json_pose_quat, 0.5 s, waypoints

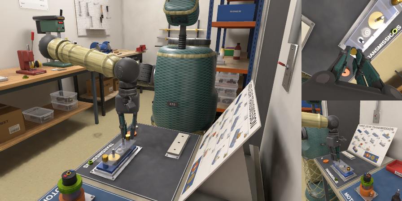R 597 -59 68, 2 0 -100, 34 -94 1, 17. Camera 1208 270 429, -88 -35 -32, -37 93 1
{"arm": {"position": [0.597, -0.059, 0.068], "rotation": [0.002, 0.985, 0.173, 0.007], "gripper": 0.017}}

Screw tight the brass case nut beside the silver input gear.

{"arm": {"position": [0.600, -0.043, 0.066], "rotation": [-0.004, 0.943, -0.332, 0.004], "gripper": 0.007}}
